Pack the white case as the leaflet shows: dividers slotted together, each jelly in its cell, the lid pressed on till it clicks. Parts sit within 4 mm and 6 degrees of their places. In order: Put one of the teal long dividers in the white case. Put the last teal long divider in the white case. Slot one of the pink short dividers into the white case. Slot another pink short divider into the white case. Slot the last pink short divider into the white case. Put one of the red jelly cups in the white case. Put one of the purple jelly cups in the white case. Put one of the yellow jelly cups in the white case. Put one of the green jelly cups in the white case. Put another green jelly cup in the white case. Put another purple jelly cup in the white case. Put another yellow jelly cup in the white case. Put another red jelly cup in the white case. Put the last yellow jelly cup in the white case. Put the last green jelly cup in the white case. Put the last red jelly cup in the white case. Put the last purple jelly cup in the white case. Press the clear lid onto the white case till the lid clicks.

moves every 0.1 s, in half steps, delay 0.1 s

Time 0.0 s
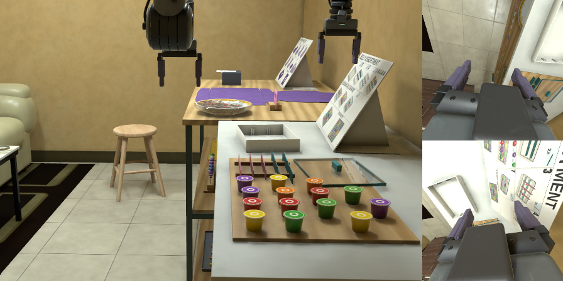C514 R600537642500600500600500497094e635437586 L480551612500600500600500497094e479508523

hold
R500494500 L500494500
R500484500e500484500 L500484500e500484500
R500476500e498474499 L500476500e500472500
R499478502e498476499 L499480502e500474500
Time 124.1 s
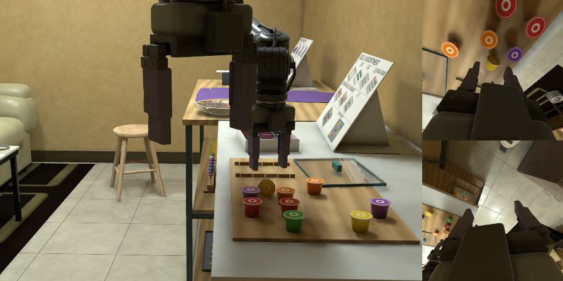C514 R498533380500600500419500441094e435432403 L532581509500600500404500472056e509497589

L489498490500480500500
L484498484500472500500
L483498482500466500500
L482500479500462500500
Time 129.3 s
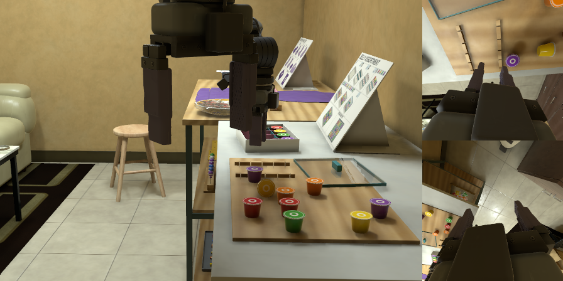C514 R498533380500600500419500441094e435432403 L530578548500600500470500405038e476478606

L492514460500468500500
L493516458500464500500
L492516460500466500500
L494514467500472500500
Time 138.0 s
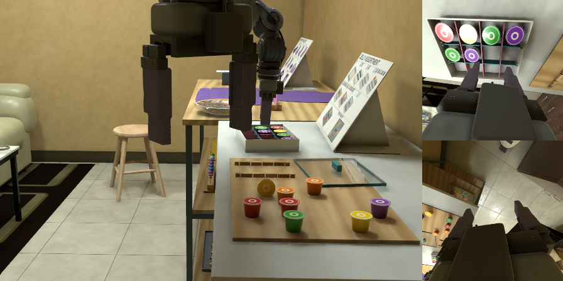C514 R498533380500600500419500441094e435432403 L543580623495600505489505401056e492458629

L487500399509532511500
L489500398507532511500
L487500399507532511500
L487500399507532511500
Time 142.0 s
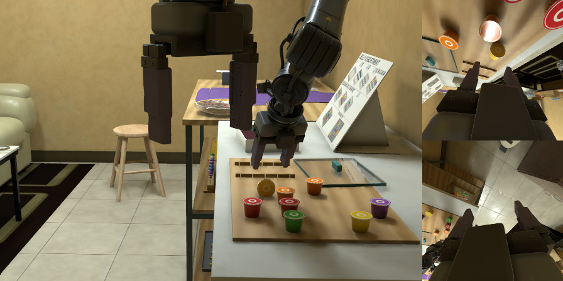C514 R498533380500600500419500441094e435432403 L532579511487586548403499475056e569473525

L497498501503464505500
L499498502503464505500
L497500503503464503500
L497500501501464503500
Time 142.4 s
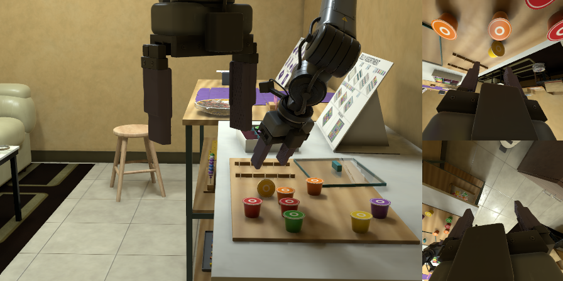C514 R498533380500600500419500441094e435432403 L532579512471585545414497450056e571473532

L497498501501464504500
L499498502503464505500
L499500502503464503500
L500500500503464503500
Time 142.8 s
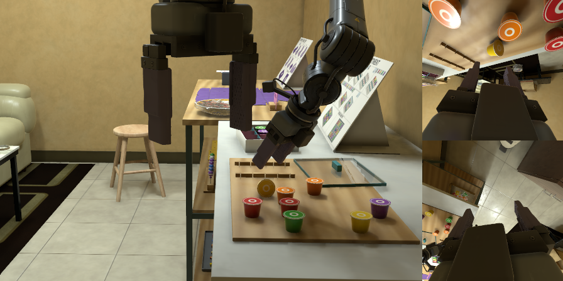C514 R498533380500600500419500441094e435432403 L531579512457583536431496428056e574473540

L499500502503466505500
L500500500501466504500
L500498500501464503500
L500498500501464503500
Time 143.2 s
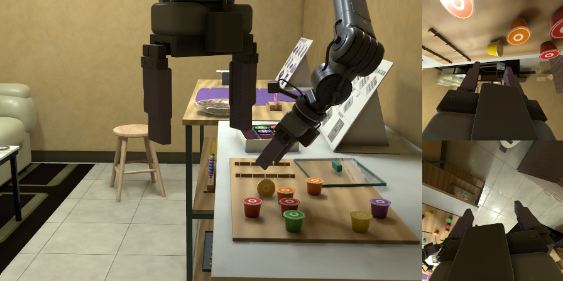C514 R498533380500600500419500441094e435432403 L531579512447581525453496412056e575473549

L502500501503464505500e508494540
L500500500503464505500
L501500498501464504500
L501500498501464503500
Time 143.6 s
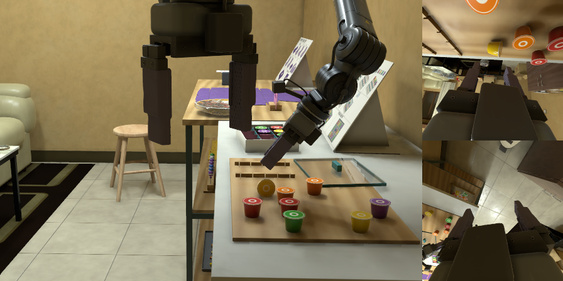C514 R498533380500600500419500441094e435432403 L531578512440579510480498402056e576473558

L503500499503466503500
L503500499503466505500
L503502499501466504500
L506508508501476503500
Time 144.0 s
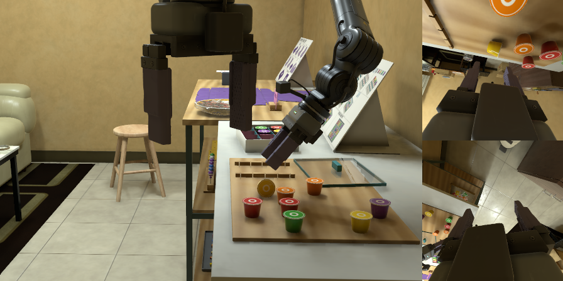C514 R498533380500600500419500441094e435432403 L532578512437577495507499400056e576472568

L510514514500488500500
L508514507500494500500
L503512503
L500508500
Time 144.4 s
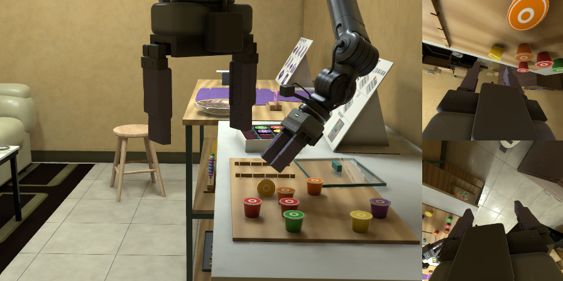C514 R498533380500600500419500441094e435432403 L533581514437577488519500402056e575472572

L500506500
hold
hold
hold
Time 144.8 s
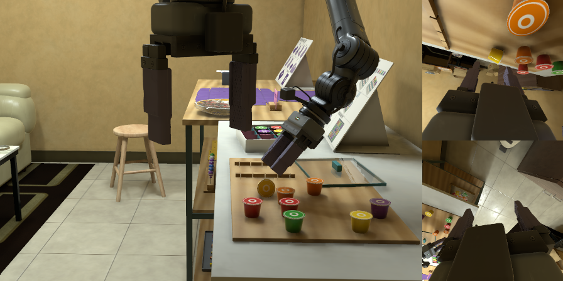C514 R497533380500600500419500441094e435432403 L533582514437577488520500402056e574473572

L487486500499500497500
L477474499500502494500
L485484501501504484500
L496498501501504471500
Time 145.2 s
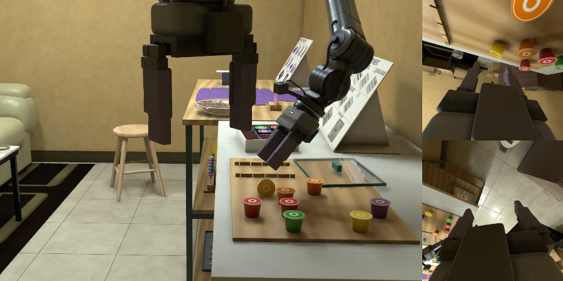C514 R498533380500600500419500441094e435432403 L531579514440579488518499402056e575471574

L499504502501504465500
L502504501501506465500
L502502501503506465500e489510509
L503502499503504465500
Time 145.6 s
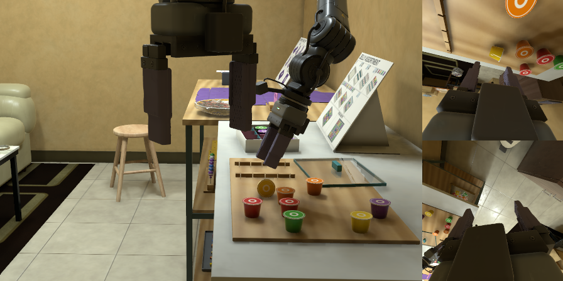C514 R497533380500600500419500441094e435432403 L531580514459591491514497401056e575470577

L499504502501506465500e484516505
L502502501501506465500
L498500499500506466500e479524501
L496500499501506465500e471530505
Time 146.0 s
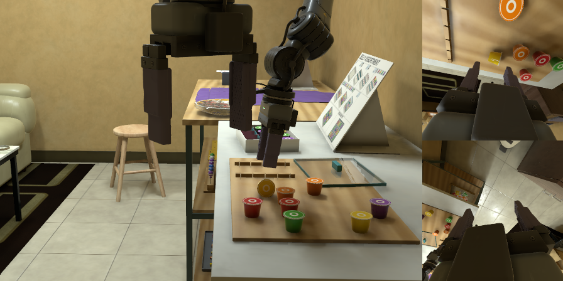C514 R498533380500600500419500441094e435432403 L531580514488599494508495400056e572474578

L496500501501506465500e467530504
L498500499501506465500e467528504
L501500498501504465500
L500498500503504465500e487516483
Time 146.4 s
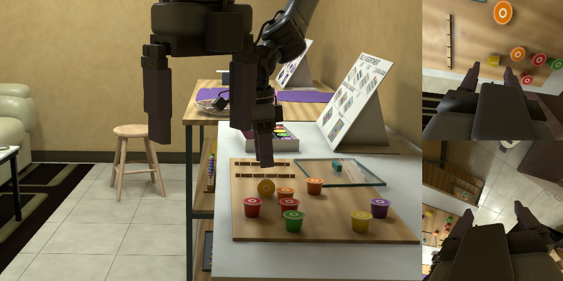C514 R498533380500600500419500441094e435432403 L530580514515599495503495400056e565480579

L501496498503506465500e499512466
L500498500501506465500
L502498501501506465500
L504496499501506465500
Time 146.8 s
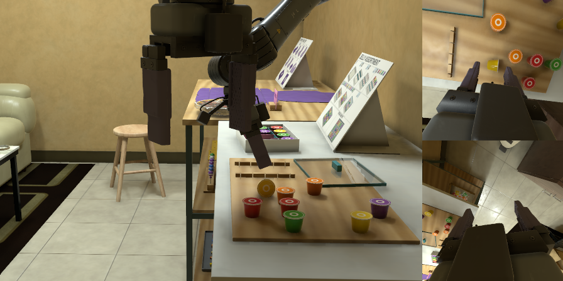C514 R497533380500600500419500441094e435432403 L530580514540591496497497400056e565483570

L502496501503504465500
L498498499502504467500
L487504500501504477500e475516448
L480512498501502490500e476514465
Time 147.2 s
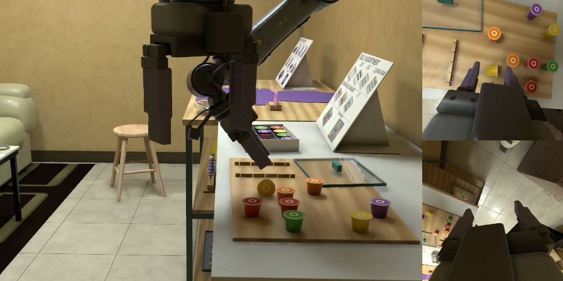C514 R497533380500600500419500441094e435432403 L530579513562579495493499400056e563486554

L485514499501500496500
L493512502
L499508502
L500506500
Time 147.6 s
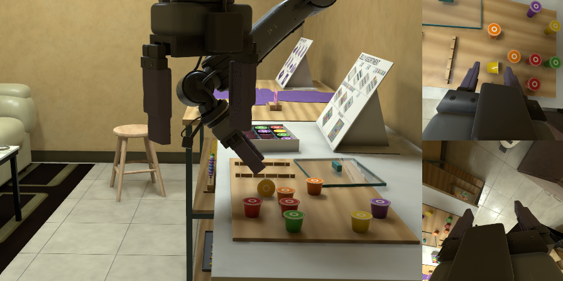C514 R497533380500600500419500441094e435432403 L528582514564576496493500400056e559488549

hold
hold
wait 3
Le498502506
hold
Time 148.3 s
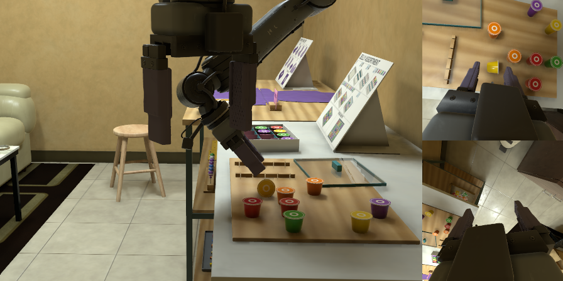C514 R498533380500600500419500441094e435432403 L528582513564577496493500400056e559488549

Le496504507
hold
L504490495502502501500e501502511
L513478487503504503500e510496516
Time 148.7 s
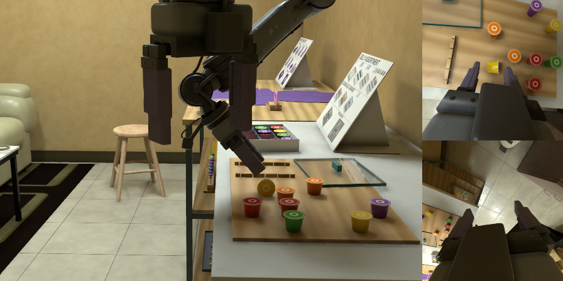C514 R497533380500600500419500441094e435432403 L528582513564577495493500400056e558489550

L510480489508510509500e517490520
L504492495514518515500e515488524
L499502497517524518500e512492527
L497504497518524521500
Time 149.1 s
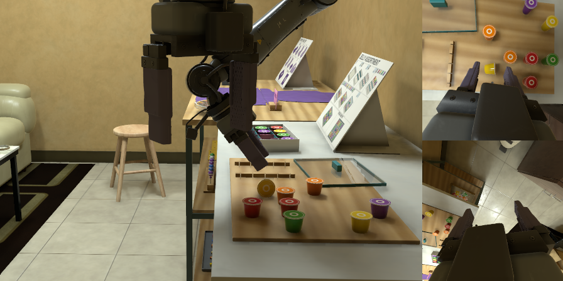C514 R498533380500600500419500441094e435432403 L529579511558581495484506401056e561487555

L499502497518524521500
L498502499519524519500
L498502499517522518500
L498502499517522518500
